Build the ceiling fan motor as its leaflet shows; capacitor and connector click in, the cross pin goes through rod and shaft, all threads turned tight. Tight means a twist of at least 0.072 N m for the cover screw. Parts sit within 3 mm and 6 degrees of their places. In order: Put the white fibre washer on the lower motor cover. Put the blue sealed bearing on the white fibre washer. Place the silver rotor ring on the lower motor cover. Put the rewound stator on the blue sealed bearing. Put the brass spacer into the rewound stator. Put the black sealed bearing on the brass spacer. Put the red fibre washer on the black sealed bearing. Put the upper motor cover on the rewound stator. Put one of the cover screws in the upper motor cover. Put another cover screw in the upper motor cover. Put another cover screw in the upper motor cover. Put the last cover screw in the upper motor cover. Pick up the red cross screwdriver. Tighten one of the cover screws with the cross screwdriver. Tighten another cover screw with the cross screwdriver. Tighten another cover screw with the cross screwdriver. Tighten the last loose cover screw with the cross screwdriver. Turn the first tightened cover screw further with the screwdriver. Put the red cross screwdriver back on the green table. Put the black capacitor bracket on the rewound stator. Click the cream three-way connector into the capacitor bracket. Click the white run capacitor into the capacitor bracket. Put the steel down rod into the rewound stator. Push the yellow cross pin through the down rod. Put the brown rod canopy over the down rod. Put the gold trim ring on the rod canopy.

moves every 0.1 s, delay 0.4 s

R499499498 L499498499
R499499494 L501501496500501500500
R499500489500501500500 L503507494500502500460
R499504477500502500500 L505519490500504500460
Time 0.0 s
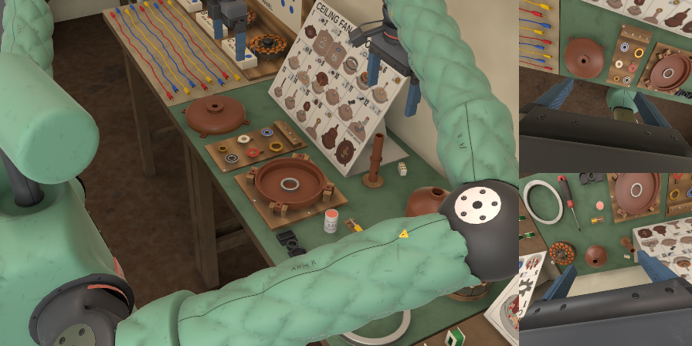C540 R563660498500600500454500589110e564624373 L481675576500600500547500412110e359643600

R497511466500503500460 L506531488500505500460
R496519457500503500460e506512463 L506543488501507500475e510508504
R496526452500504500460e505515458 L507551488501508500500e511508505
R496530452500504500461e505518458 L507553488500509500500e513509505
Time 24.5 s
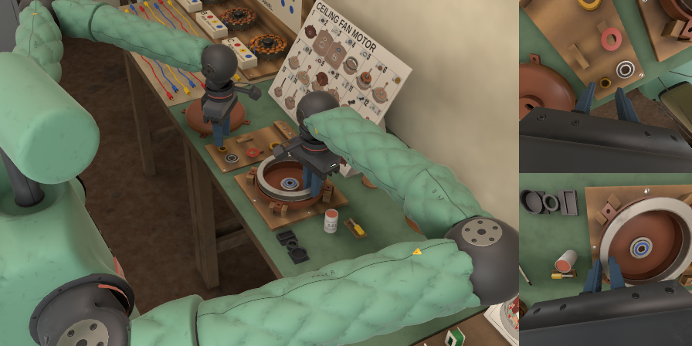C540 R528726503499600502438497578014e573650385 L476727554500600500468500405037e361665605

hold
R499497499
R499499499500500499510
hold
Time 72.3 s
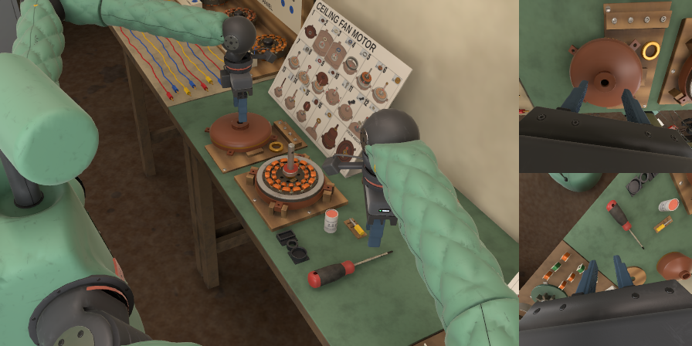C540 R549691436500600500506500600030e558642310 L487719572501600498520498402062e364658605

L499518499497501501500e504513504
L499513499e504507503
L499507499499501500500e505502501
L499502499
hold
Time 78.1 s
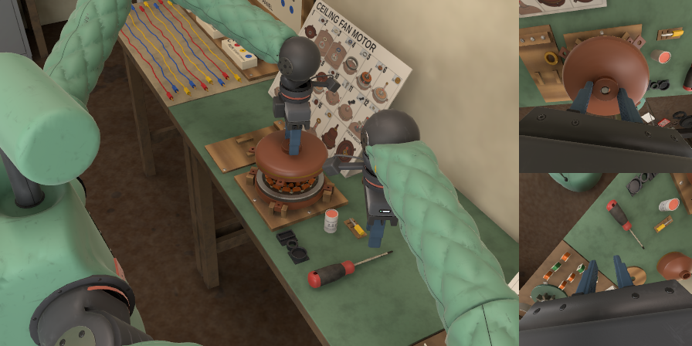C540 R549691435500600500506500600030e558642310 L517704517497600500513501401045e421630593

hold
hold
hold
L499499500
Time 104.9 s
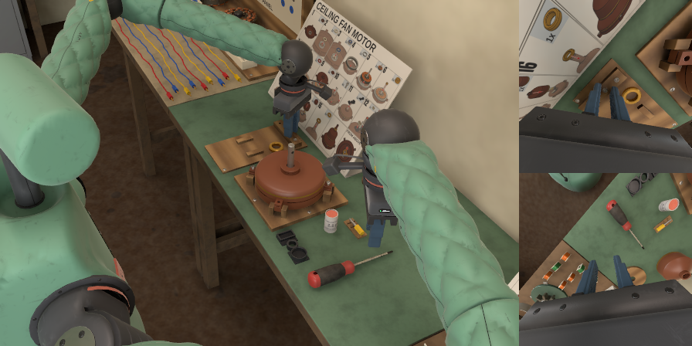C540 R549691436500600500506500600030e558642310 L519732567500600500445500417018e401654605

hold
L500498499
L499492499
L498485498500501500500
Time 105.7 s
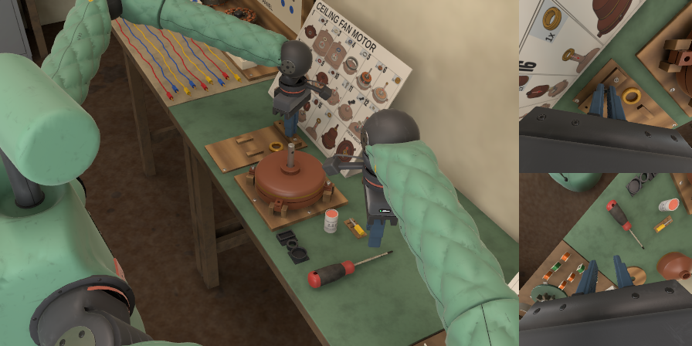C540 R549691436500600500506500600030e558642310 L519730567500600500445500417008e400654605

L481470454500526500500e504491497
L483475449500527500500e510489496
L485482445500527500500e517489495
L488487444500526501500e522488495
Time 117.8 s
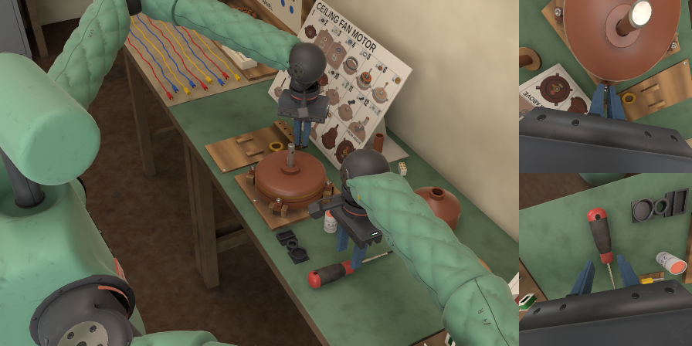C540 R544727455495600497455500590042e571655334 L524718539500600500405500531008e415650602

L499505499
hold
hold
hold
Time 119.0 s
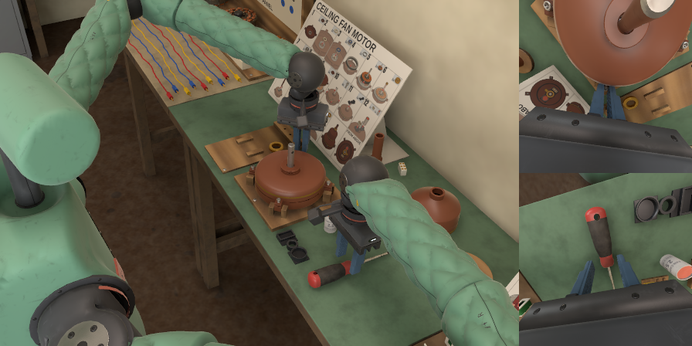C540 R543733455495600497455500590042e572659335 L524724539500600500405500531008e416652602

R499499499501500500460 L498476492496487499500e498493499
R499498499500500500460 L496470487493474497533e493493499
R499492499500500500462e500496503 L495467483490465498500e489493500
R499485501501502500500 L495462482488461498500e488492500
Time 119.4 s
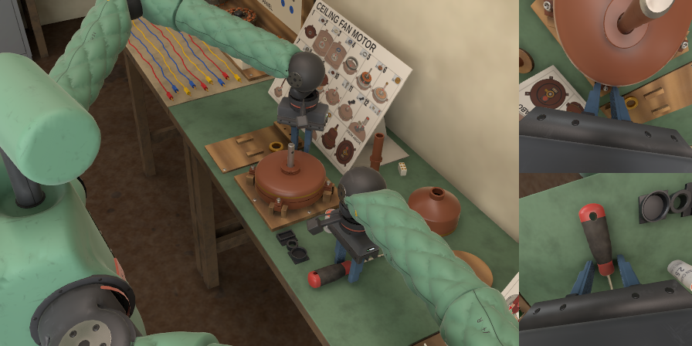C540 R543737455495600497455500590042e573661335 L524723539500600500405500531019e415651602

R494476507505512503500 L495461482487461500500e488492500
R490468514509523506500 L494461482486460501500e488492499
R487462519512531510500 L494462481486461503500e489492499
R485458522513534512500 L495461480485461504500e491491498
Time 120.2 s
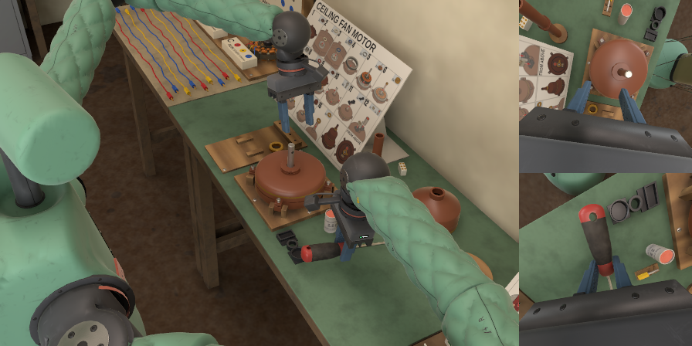C540 R539723462487598514489485598026e571657330 L520696527512596475419495442052e402643602

R483458525510531523500 L495463479481464512500e492490497
R483459526509530525500 L495463478480465513500e491490497
R483463527508527526500 L495466477480468513500e493490497
R483469526506524525500 L494471476482471513500e495491497
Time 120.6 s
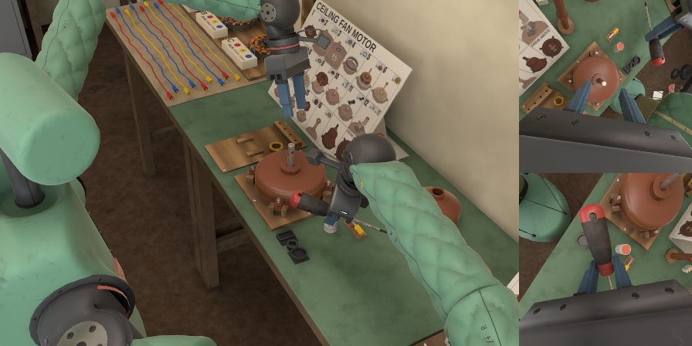C540 R533706471477589538540473587026e569654326 L518680519520590461461471413052e396638601

R485479522505518520500 L496479479485477511500e498493497
R488487517504513515500 L497487483489484508500
R493493510503507509500 L498493488493491505500
R496496505501504505500 L499496492496495502500
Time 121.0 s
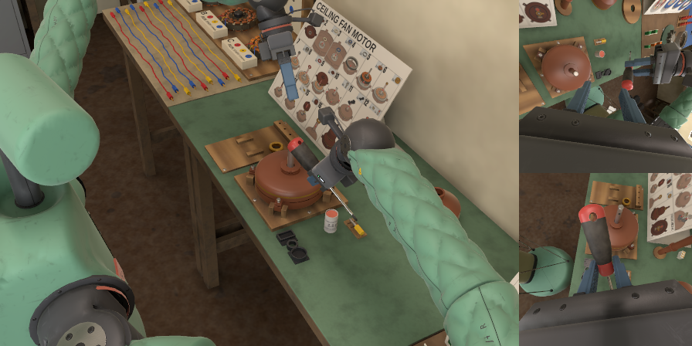C540 R526690483469574560579485560026e569653327 L516666511525582448511444418052e392633599

L499498496499498501500
hold
hold
hold
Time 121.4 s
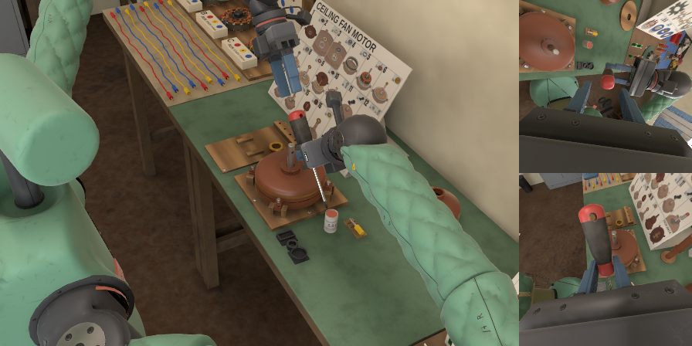C540 R522686489466565568589499545026e569652329 L515661505528577442533436431052e390632599

hold
L501502496
L503506493
L506514487
L509520482500500501500e522497498
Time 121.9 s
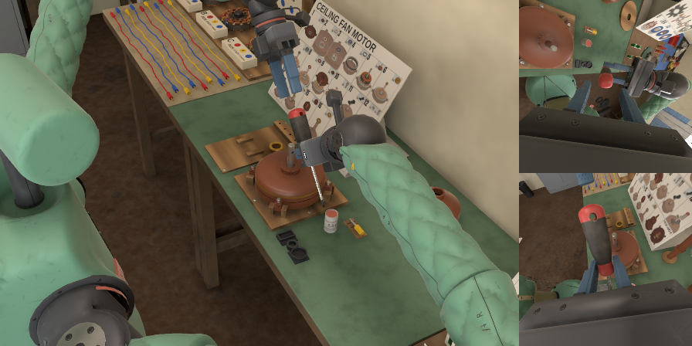C540 R522686490466564568590500545026e569652329 L515661504528577442534436431052e390632598

L509525479e525497497
L508523480e523498498
L507519483e521500498
L505513487e518500498
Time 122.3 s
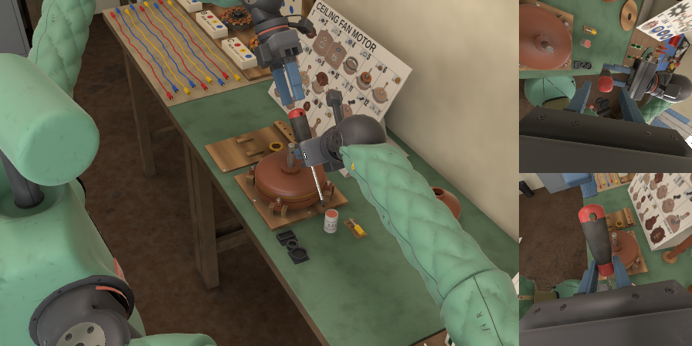C540 R522686490466564568590500545026e569652329 L518667500528577442535436432052e395631598

L502508492e512502499
L501504495e509502500
Le507502500
L499499499500500500460
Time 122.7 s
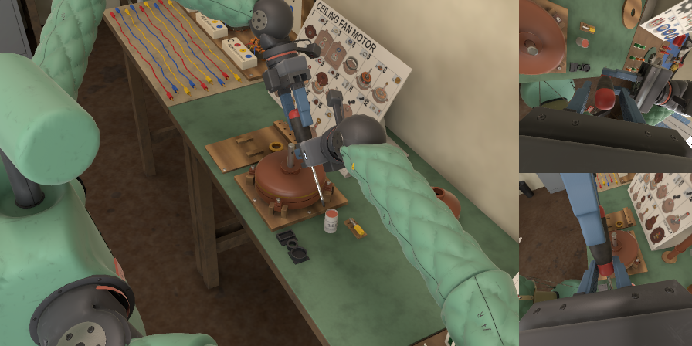C540 R522686489466564568590500545026e569652329 L521676494528577442535436431052e402630597

L499499499500500500460
L499499499500500500460
L499498499500500500461
L499498499
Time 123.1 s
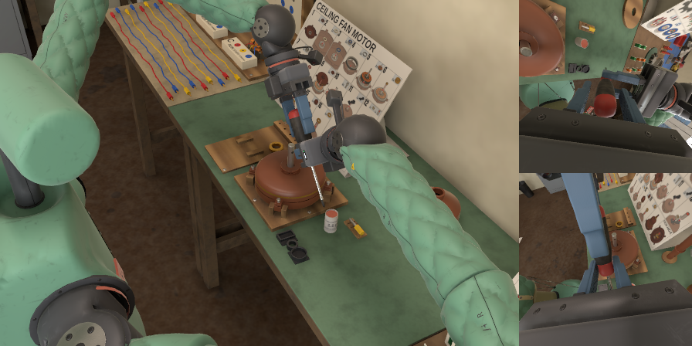C540 R522686489466564568590500545026e569652329 L521677493528577442535436431052e403630597

hold
R499499500500500500520
hold
hold
hold
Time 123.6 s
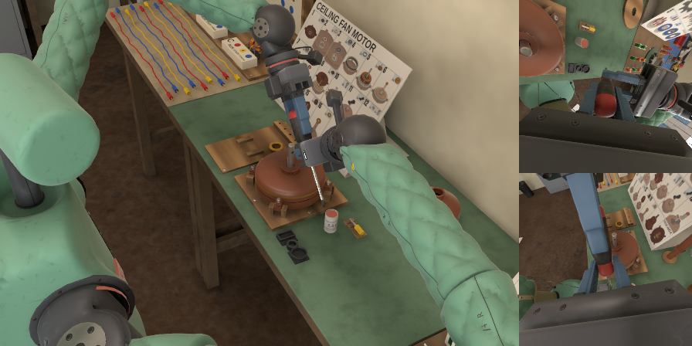C540 R522686489466564568590500545026e569652329 L521677493528577442535436432029e403630597

R500498498
R501495495
R504490490
R508482481
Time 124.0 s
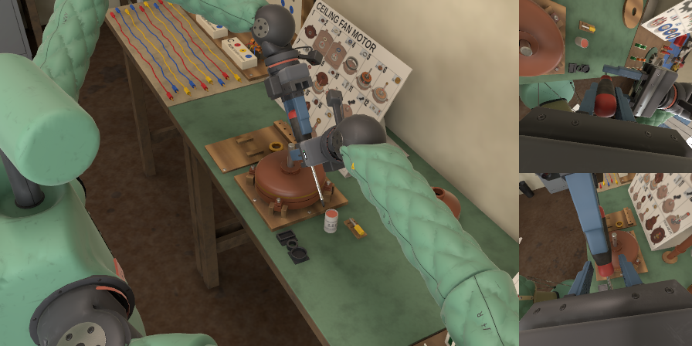C540 R522686490466564568589500545046e569652329 L521677493528577442535436432029e403630597

R512476473 L499498499500499500500
R517478464e490510463 L498496499501496504500
R521484457e486512457 L496494500503491509500
R521495456 L494492501506482516500
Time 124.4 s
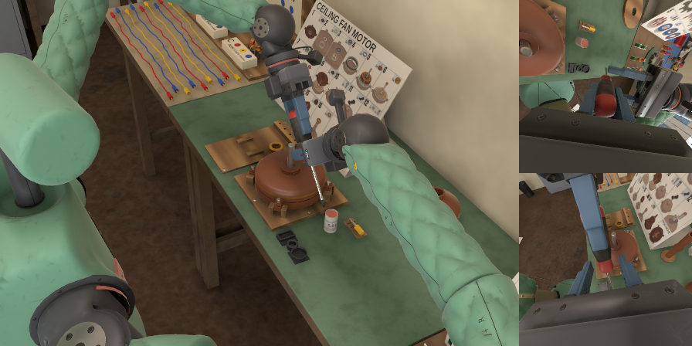C540 R524682486466564568590500545046e568652325 L521677493528577442535436432029e403630597

R520503459 L491490502509473523500e508449471
R515507468 L488491501513465527500e511434459
R510505477 L487494501516459528500e514429449
R505503487500500500500 L488500501518457524500e517431442
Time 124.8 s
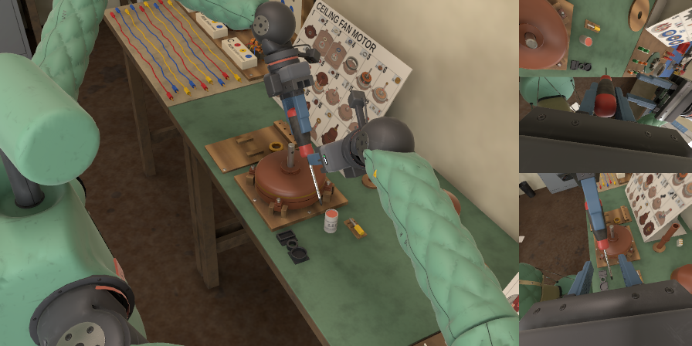C540 R532676470466564569590500544046e562656308 L520676493525582449551444435029e403623593

R503501494 L488505502518457521500e521442444
R500499498 L488509503517460515500e525468464
L489511504514466510500e526496489
L489513508508473505500e519512507
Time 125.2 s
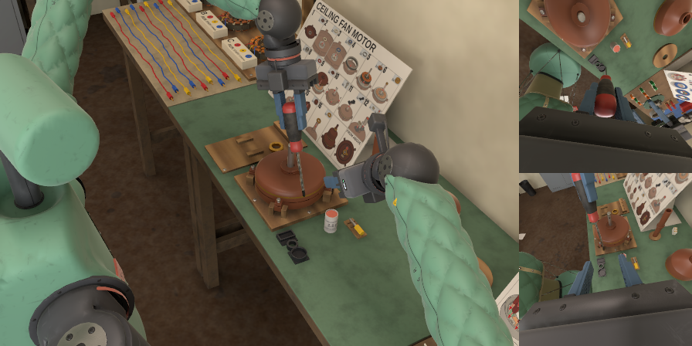C540 R537679460466564569590500544046e557662298 L515674493512597477593481468029e405596574

L490512510503480502500e507511509
L492509508500488500500
L495506503
L498502500
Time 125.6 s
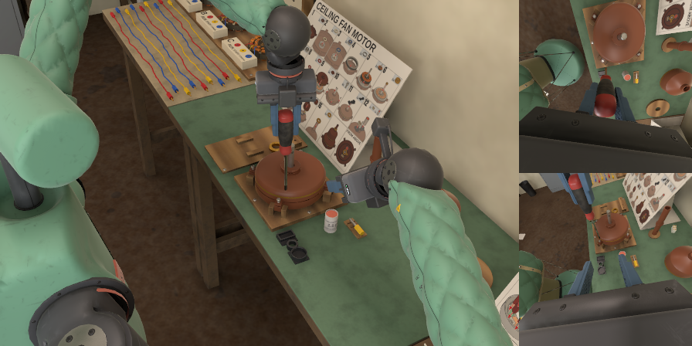C540 R537679459466564569590500544046e557662297 L511679495501600500599499515029e412589566

L499500499
hold
hold
hold
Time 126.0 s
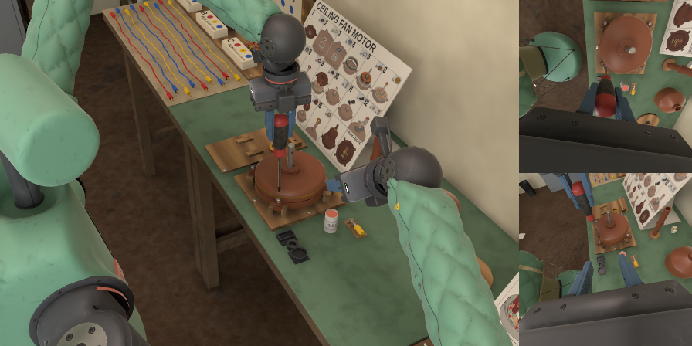C540 R537678459466564569590500544046e557662297 L510682497500600500597500525029e411590568

hold
hold
hold
hold
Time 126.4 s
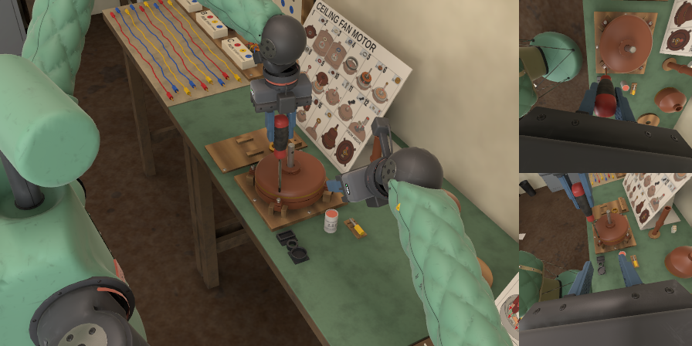C540 R537679459466564569590500544046e557662297 L510682497500600500597500525029e411590568

R498499501 L498499501
R498499502 L498499502
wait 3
L499503498500500501500
R498498501 L500506497
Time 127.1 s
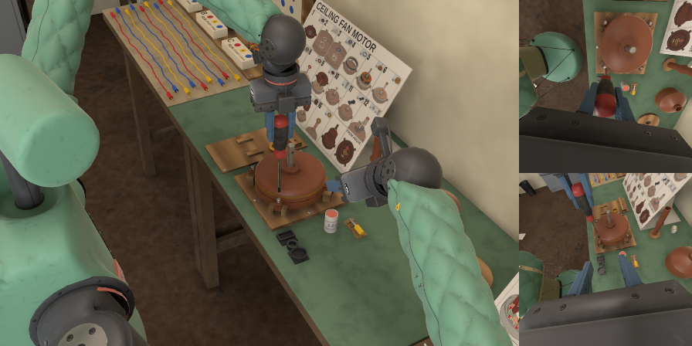C540 R537679459466564569590500544046e557662297 L509682497500600500597500525029e411590568

L500509497500500501500
L500509498
L499507499
L499504500
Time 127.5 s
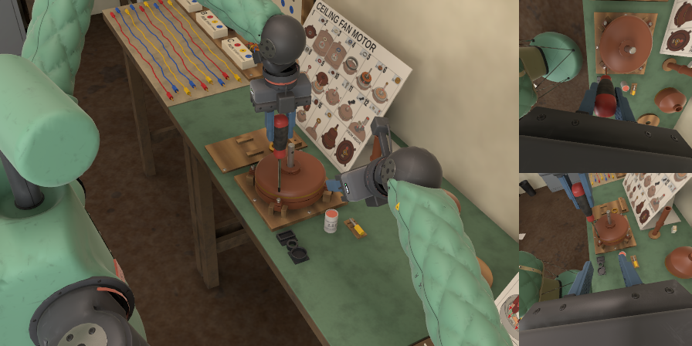C540 R537679459466564569590500544046e557662297 L510683497499600500597501525029e413590568

L498505501
hold
hold
hold
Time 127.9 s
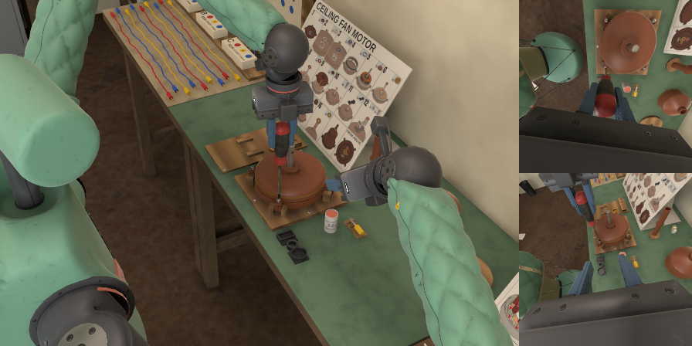C540 R537678459466564569590500544046e557662298 L510686496499600500597501525029e415591568

L499501500
L499496500
L498491500e502498498
L498486501500499500500e499497498
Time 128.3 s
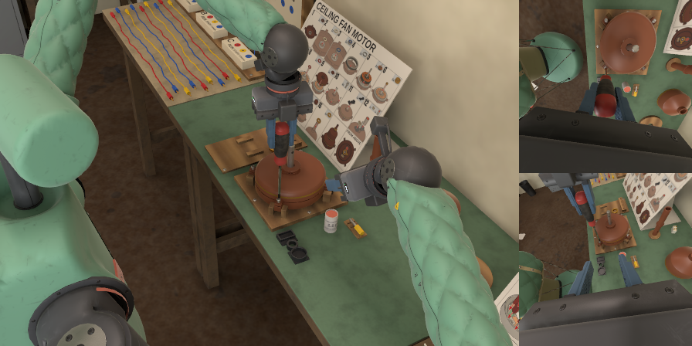C540 R537679459466564569590500544046e557662298 L510686496499600500597501525029e414591568

L497484501500496500500e499496497
L498485502500492500500e498496496
L497492503500488500500e499495496
L497501503500487500500e502497496
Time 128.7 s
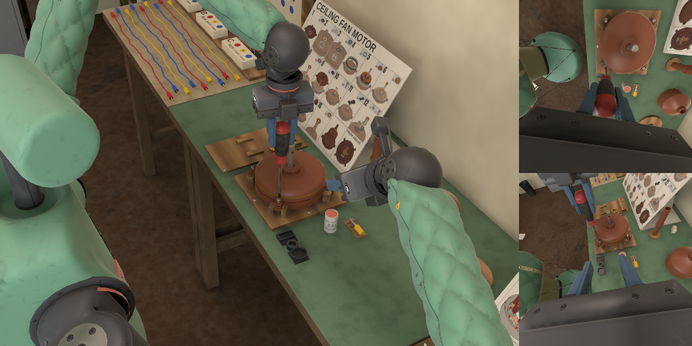C540 R537679460466564569590500544046e557662298 L510684496499600500597501525029e413590567

L498505502500491500500
L499505501
hold
hold
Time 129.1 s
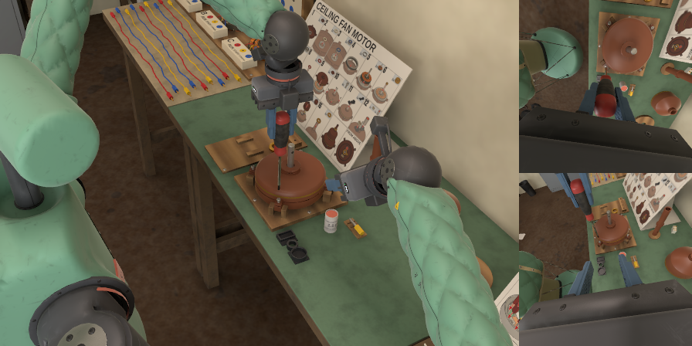C540 R537679459466564569590500544046e557662297 L510680497498600500593502537029e411588566

hold
hold
hold
L499503498
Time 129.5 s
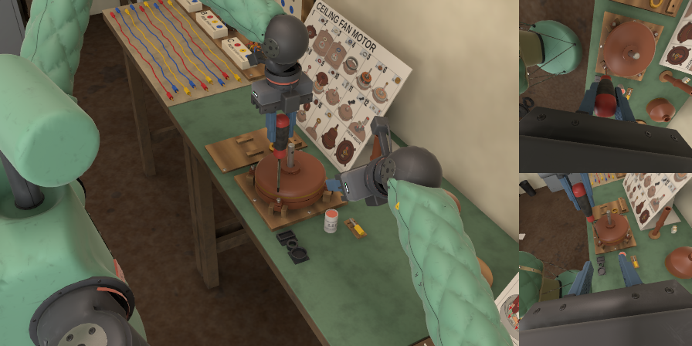C540 R537679459466564569590500544046e557662298 L510682497498600500591502542029e411588565

L499507497
L499509497
L500509498
L499507499
L499505500
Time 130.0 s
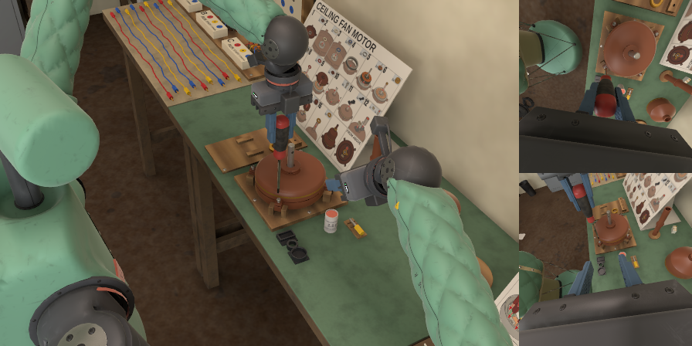C540 R537679459466564569590500544046e557662298 L510684496498600500591502542029e412588565

hold
hold
hold
L499502500500525500500e510514511
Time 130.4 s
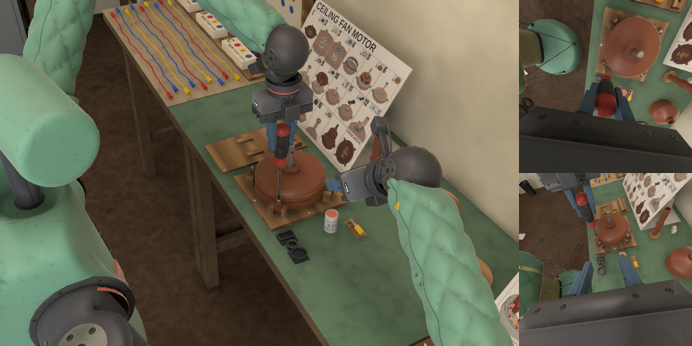C540 R537679459466564569590500544046e557662298 L510687495499600499591501542029e414588565

L499503500500550500500
L499503501499563500500e515534528
L499503502499563500500
L498503501499564500500e514534524
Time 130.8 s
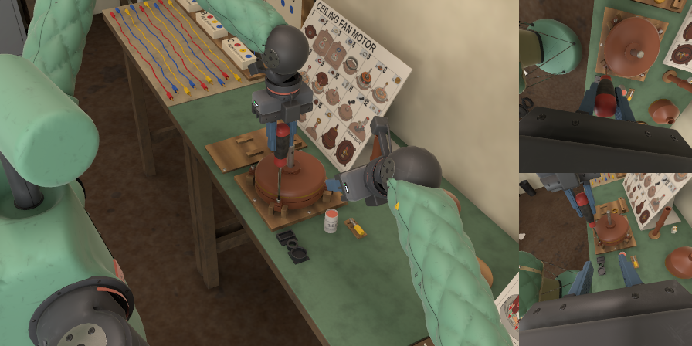C540 R537679459466564569590500544046e557662298 L510687495498600500595501532029e415589566

L499503500500565500500
L499503500500563500500e514531519
L499503500500564500500e513530518
L499503501499562500500e511529516
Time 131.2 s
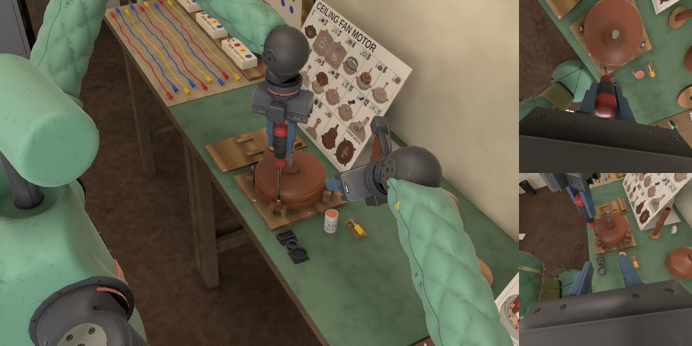C540 R537679460466564569590500544046e557662298 L510687495499600501584501446029e419602577

L499503501499562500500
L498503500499560499500e511528513
L498503500500560499500
L499503500500562499500e510527512
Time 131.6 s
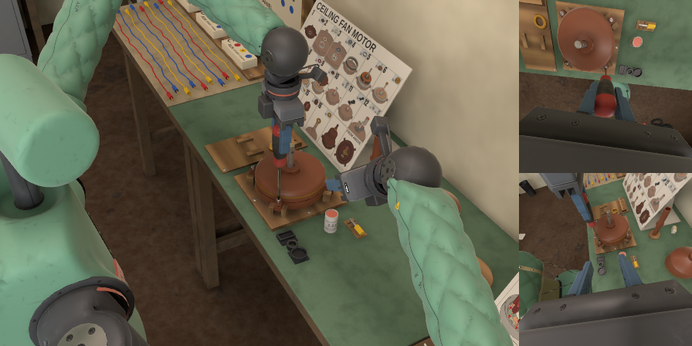C540 R537679459466564569590500544046e557662298 L510687495500600501512501401029e422613583

L499503500500562500500
L499503501499561500500e510527510
L499503501499560499500
L499503501499561499500e509525508
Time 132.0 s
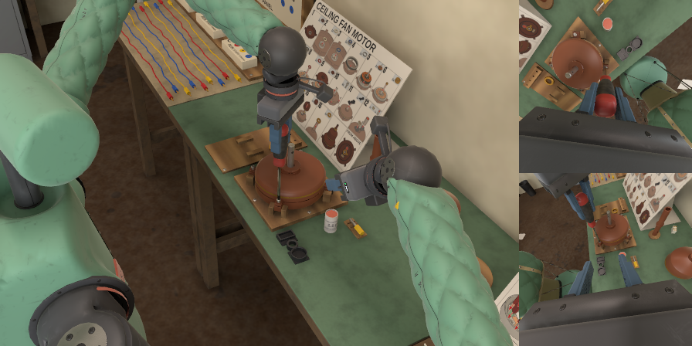C540 R537679459466564569590500544046e557662297 L510687495501600501434501425029e425623588

L499503500500561499500
L499503500500561499500e509524507
R499499500 L499503500499561499500
L499503501499560499500e508524506
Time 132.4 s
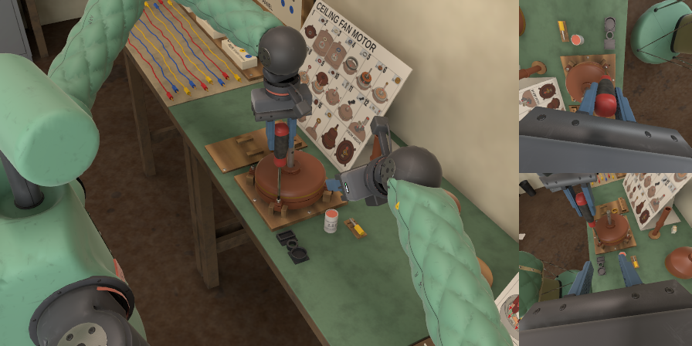C540 R537679460466564569590500544046e557662297 L510687495500600500400500502029e428632592

L499503501499560499500
L499501500499551499500e507519504
L499497500499525499500
L499494500500495499500
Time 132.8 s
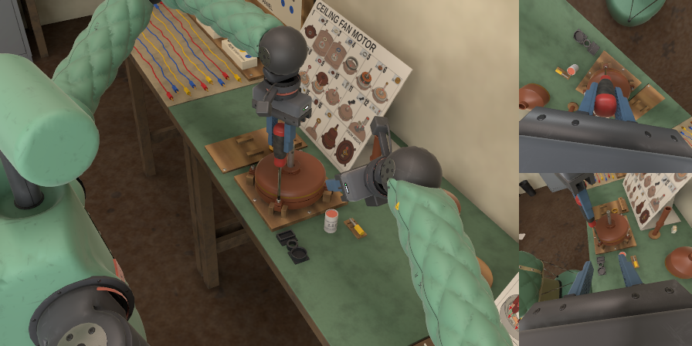C540 R537679459466564569590500544046e557662297 L510687495500600499435500576029e432640594

L498494500500466499500
L498496500500448499500e494485497
L498498500500441499500e493481495
L499498500500440499500
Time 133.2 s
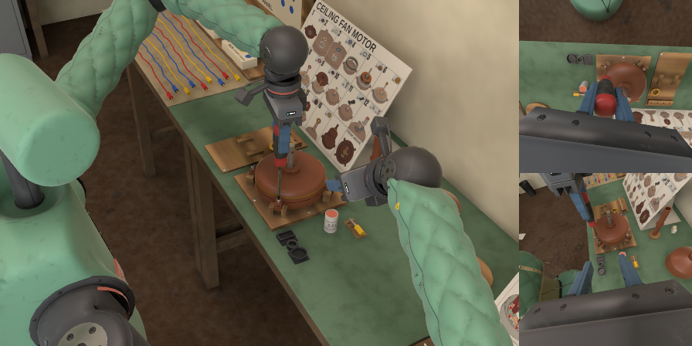C540 R537679460466564569590500544046e557662297 L510686496499600499468501595029e433643594

L499498500500439500500e496482494
L499498500500440500500
L499498500500440500500e496479492
L498499500500440500500
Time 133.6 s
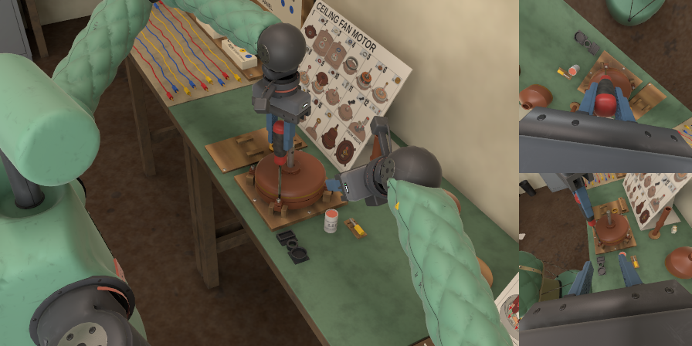C540 R537679459466564569590500544046e557662297 L510686495502600499411502545029e429636593

L499498501500439500500e495478490
L499499501500440500500
L499498501500439500500e496478489
L499499500500440500500
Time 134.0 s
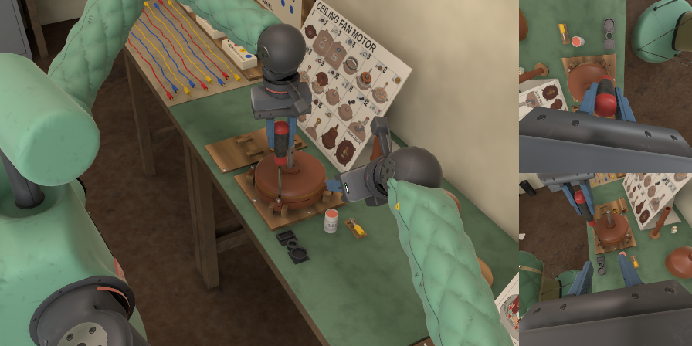C540 R537679459466564569590500544046e557662297 L510685495501600500408501462029e426627590

L498498500501441499500e497477487
L498498500501439499500e496476486
L499498501500440500500e495476486
L499498501500439500500
